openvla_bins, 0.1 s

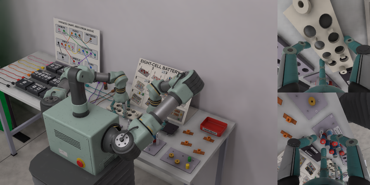R 90 180 1777, 3 83 55, -98 -8 18, 43, tips 0 -30 146, 26 15 146, -26 15 146. L -103 118 2087, 3 84 55, 59 -45 67, 86, tips 0 66 147, 35 -27 146, -34 -27 146. Base. Camera 1263, -3 -84 -55

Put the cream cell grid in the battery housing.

144 133 127 127 106 114 79 128 128 128 128 128 128 128 128 128 128 128 128 128 128 128 131 128 131 129 132 126 129 124 126 129 128 128 128
